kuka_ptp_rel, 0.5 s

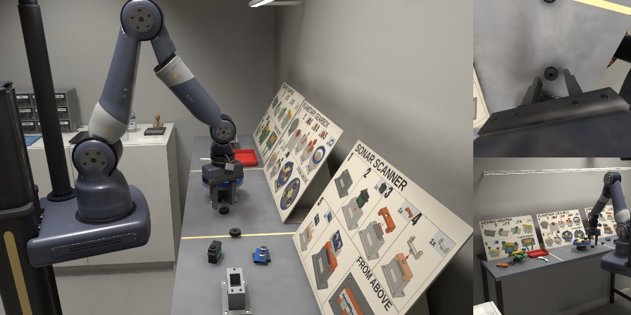R joints 13 29 113 0 39 67, 382 -76 37, -1 0 -100, -98 -18 1, 45. Torso joints 513. Base. Camera 71 -1026 529, 33 88 -33, 94 -35 -1

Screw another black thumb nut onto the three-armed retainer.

PTP_REL {A1 0.05, A2 2.13, A3 -0.03, A4 0.23, A5 -1.81, A6 -0.20}
GRIP(36.1)
